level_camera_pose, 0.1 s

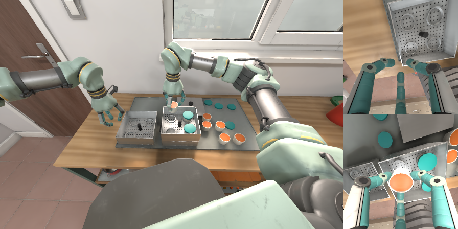R 6 398 443, 0 100 0, 68 0 -73, 47, tips 0 -31 146, 28 16 146, -27 16 146. L -277 417 358, 0 100 0, 96 0 29, 30, tips 0 23 147, 20 -12 147, -20 -11 146. Base. Camera 1296, 0 73 69, 100 0 0
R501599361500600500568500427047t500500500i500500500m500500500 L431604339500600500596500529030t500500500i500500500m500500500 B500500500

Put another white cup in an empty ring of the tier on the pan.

R500600361499600500570500428033t500513496i484490494m515492494
